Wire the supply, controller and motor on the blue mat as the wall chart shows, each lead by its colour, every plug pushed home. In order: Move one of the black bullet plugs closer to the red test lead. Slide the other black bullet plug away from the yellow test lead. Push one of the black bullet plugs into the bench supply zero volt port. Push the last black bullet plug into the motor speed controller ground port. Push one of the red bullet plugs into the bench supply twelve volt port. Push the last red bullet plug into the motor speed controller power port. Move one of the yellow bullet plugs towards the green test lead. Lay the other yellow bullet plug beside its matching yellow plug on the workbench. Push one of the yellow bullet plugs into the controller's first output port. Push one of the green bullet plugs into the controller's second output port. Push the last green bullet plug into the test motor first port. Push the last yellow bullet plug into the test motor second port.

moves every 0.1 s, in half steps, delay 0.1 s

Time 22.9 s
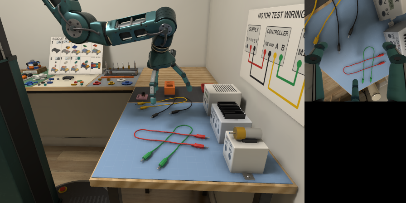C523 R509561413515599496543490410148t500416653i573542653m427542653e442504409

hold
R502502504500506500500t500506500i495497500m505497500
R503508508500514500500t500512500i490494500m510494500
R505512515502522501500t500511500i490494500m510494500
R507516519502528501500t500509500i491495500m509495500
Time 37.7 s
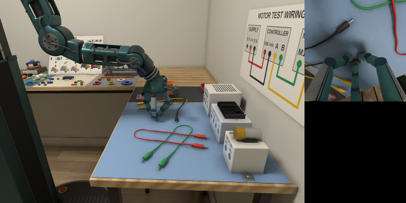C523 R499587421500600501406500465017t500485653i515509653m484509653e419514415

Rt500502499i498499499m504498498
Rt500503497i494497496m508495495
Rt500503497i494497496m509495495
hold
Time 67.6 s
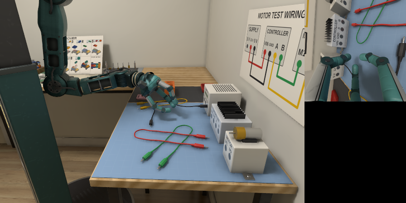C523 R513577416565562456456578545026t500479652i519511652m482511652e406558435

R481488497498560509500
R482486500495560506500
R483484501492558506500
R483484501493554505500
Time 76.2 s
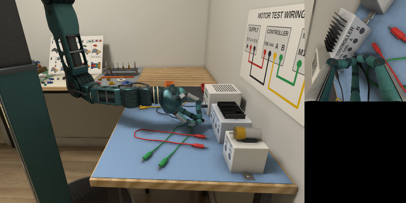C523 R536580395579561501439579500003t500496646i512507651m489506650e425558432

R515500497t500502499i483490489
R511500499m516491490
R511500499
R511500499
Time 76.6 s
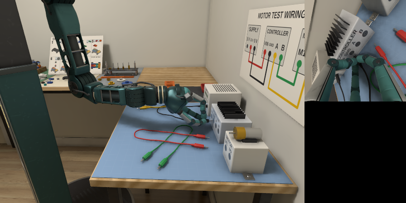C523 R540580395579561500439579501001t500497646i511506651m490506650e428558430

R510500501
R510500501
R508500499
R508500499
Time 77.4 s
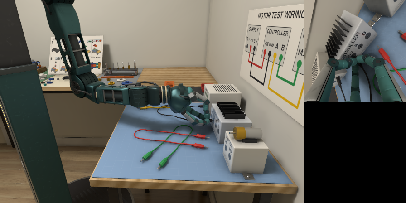C523 R543580395579561500439579501001t500497646i511506650m490506650e430557429

hold
hold
R503500500i484491490
R500500500t500498501i489493493m511494493
R498500499t500491505i498499499m502499499
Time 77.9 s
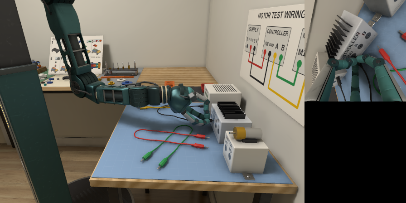C523 R543580395579561500439579501001t500497646i511506650m490506650e430557429

R497500500t500486506i504502502m496502502
R493502502498504499500i505503502m495503502
R489504501498506499500t500493502m495503502
R487506502500506500500i504502501
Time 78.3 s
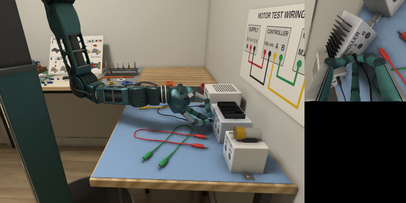C523 R542580395579561498439579501014t500485652i514508652m487508652e429557430

R489506501500506500500i501501500m499501500
R490504502500506500500
R490504502501506498500i499499500m501500500
R493502502
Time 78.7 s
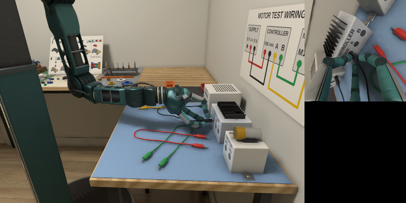C523 R539581395579561495439579504020t500482652i516509653m484509652e426558432

R497500500
hold
Rt500502501i497498500m503498500
Rt500504501i495497500m505497500
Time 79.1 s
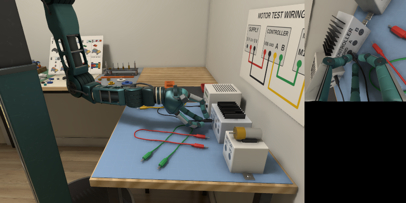C523 R539581395580560494440580505018t500483652i515509653m485509653e425558433

Rt500505500
Rt500502499i498499499m502499499
Rt500506497i493496496m507496496
hold
Rt500506498i493496497m507496497
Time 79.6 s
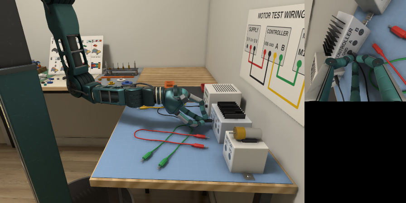C523 R539581395580560494440580505006t500488652i509505651m490506652e425558432

Rt500506497i493496496m507496496
Rt500507497i492495496m508495496
Ri491495495m510494495
Rt500508496i490494494m511494494
R503498500t500508496i489493493m512493493
R506496500t500509495i487493492m513493492
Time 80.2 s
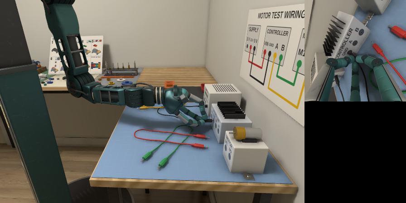C523 R539581395580560494440580505004t500490651i509505651m491505652e425558432

R511494499t500510495i487492492m514492492
R514494499t500510495i486492491m514492491
R517496499t500510495i485491491m515491490
R523496498498500499500i486492491m515492491
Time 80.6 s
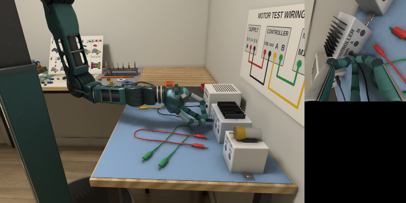C523 R540580395579561494440580505003t500491650i509505651m491505651e426558432

R523496498t500505498i491495495m509495495
R520494499t500501500i495497498m505497498
R520494499
hold
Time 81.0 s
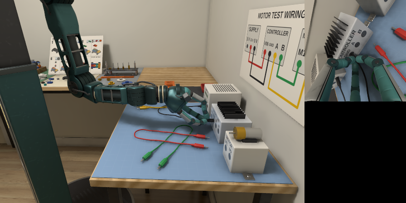C523 R541580395579561494440580505003t500492651i509505651m490506651e427558431

R514496499
R510498498
R506500500
R503502500
R503502500t500502499
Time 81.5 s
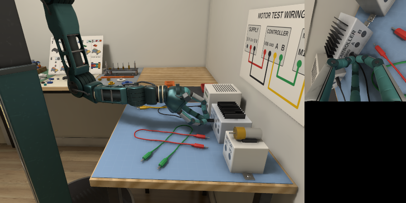C523 R540580395579560494440580505004t500491651i509505651m490506652e426558432

hold
Rm506496497
hold
R503500500
R502500501t500499500i497498498m503498498
R500500500t500494501i502501500m498501500
R499500502t500491502i506503501m495503501
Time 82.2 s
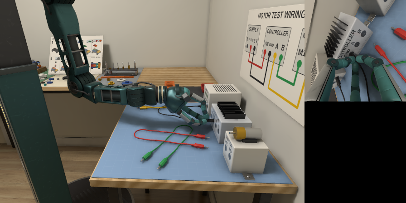C523 R540580395580560493440580505004t500491651i510506652m490506652e426558432

R497500500i506503501m494503501
R489492501i505503501
R480480501t500498500
R482474503498502496500t500494500i505503500m495503500
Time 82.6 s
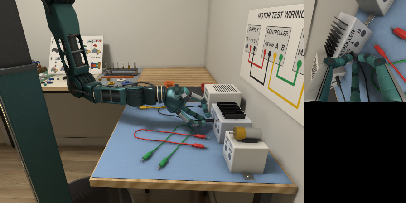C523 R538579395580560494440580504018t500483653i515509653m485509653e424558433

R487472502498504493500
R490474505498510490500
R491476508498516487500
R486480509498524487500
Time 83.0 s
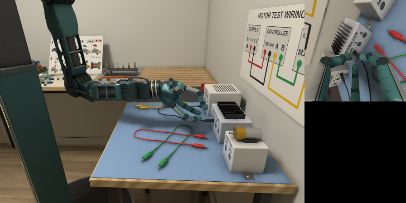C523 R536573396583555488445583506029t500477653i520511653m480511653e420559436

R481482510499528489500
R478494510501530496500
R479502509504530501500
R487502502505528504500
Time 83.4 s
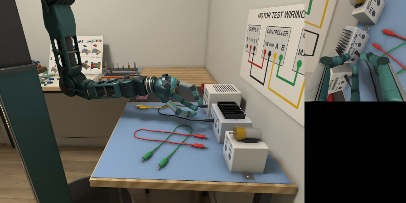C523 R531571397581551471452586517029t500477653i520511653m480511653e413559438

R494502495506526508500
R501502490505522510500
R506504487504516511500
R509504487504512511500
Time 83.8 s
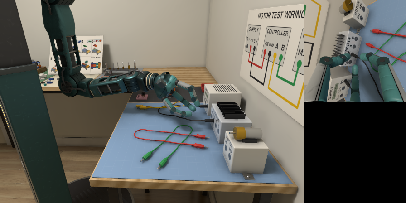C523 R530571396572557459452582529029t500477653i520512653m480511653e416559437

R509504489504508511500
hold
hold
hold
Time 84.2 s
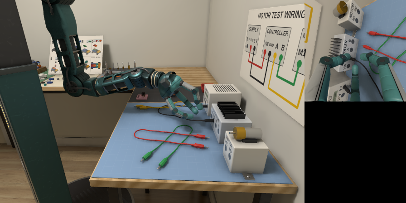C523 R532572394566562457448579533029t500477653i520512653m480511653e420559437

hold
hold
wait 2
R506510478
R510522458
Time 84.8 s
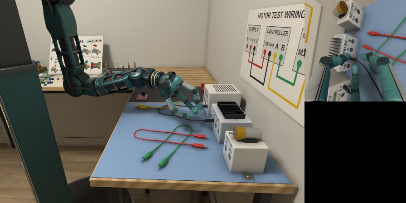C523 R532572394566562457448579533029t500477653i520512653m480511653e420559437

R510536448
R512544450
R508544467
R505534485
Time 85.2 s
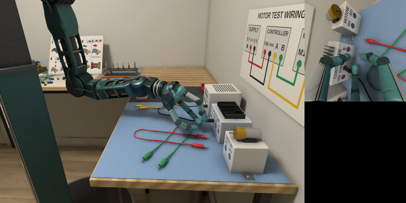C523 R534579384566562457448579533029t500477653i520512653m480511653e424558435

R501524496
R500516500
R500512500
R500508500t500503500i497499500m503498500
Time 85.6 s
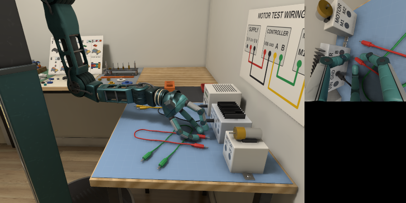C523 R534586382566562457448579533029t500477653i520512653m480511653e425558434

R500506500t500509500i493496500m508495500
R500506500t500506499i496498499m503498499
R500506500t500505498i494496497m506496497
Rt500507497i490494495m510494495
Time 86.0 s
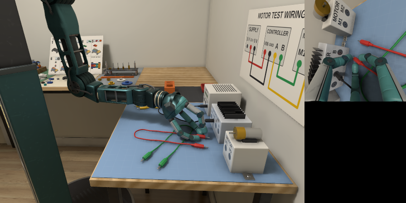C523 R534587382566561457448579533018t500483653i515509652m485509653e425558434

R500504500t500508497i490494495m511494495
Ri491495496
R500502500
hold
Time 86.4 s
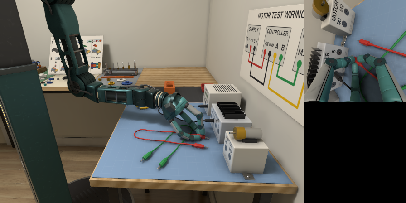C523 R534587382566561457448579533008t500491649i512507651m488507651e425558434

hold
R500504500
hold
hold
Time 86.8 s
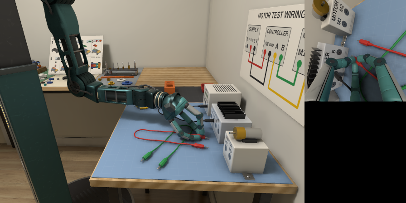C523 R534587382566561457448579533007t500492649i512507651m488507651e425558434

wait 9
R500492500
R496480502t500503498i487493493m513493493
R479466519498498499500t500504498i486492493m514492492
R459460538498496496500t500504498m514492492
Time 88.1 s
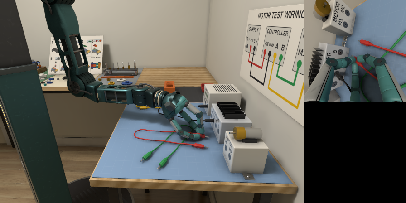C523 R534585382566562457448579533007t500492648i512507651m488507651e424558435

R452464564500494497500i486492492m514492492
R456474584502490501500i486492492
R477480597502486501500
R500480601502484501500
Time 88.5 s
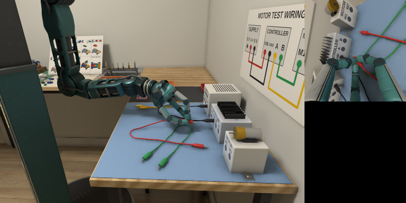C523 R524578398569561462447579530004t500496647i512507651m488507651e409558439

R517478599502482501500
R525476599503482500500
R531482596501480498500
R535492591500478497500
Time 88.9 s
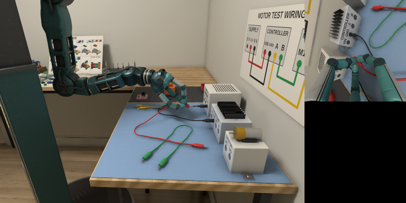C523 R527573418573562470443579524004t500496647i512507651m488507651e409558437

R541512572500480500500
R542530549500482500500
R536536523500486500500
R526532507499490502500
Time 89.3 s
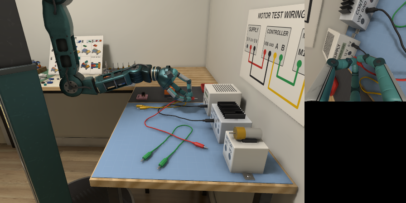C523 R536576435577561482441579515004t500496647i512507651m488507651e417559437

R514518499
hold
Rt500501500i485492492m515491492
hold
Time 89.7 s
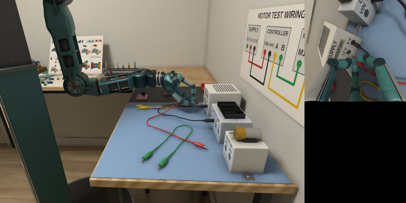C523 R539580435577561483440579513004t500496647i512507651m488507651e418559438

Rm515491491
Rt500501500m516491491
Ri485491491
Rt500502499
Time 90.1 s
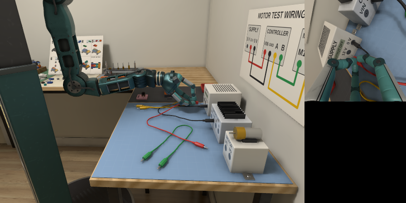C523 R539580435577561484440579513003t500496647i512507651m489507652e418559438

Ri484491491
hold
hold
R508502499502496501500
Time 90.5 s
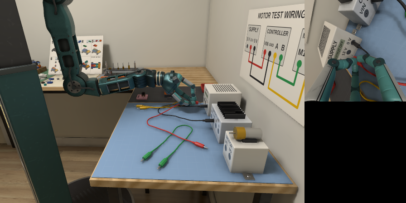C523 R539580435577561484440579513003t500497647i512507651m489507652e418559438

R515500497500492500500t500503498i482489489m519489488
R517500496501494498500t500504498i481489488m520489487
R513502498
R511500499500500500500i481489488
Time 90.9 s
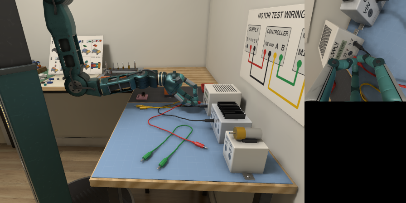C523 R542580434578561487440579511002t500498646i511506651m489507652e421559438

R511498499m520488487
R511500499
R511500499
R508500499
